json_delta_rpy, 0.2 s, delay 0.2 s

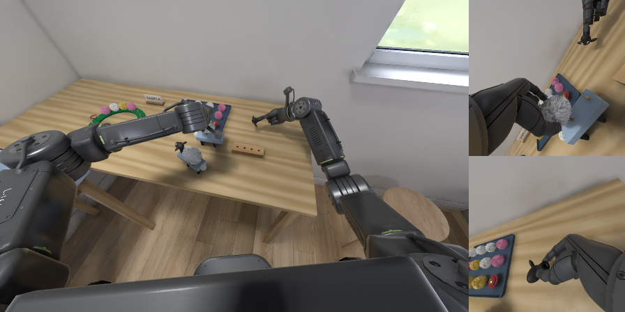R 666 -166 76, 14 88 -45, 76 -39 -53, 5, tips 14 27 105, 14 52 106, 5 37 55, -9 36 48, -18 35 44. L 599 66 118, 34 21 -92, -89 38 -24, 28, tips 13 -11 104, 13 -65 105, 5 -38 53, -9 -36 47, -18 -35 43. Base. Camera 129 -6 517, 61 -5 -79, -8 -100 0

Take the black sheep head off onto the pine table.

{"right": {"position": {"x": 0.0, "y": -1.0, "z": -7.6}, "rotation": {"roll": 0.2, "pitch": 0.3, "yaw": -0.1}, "grip": 0.00}, "left": {"grip": 0.16}}
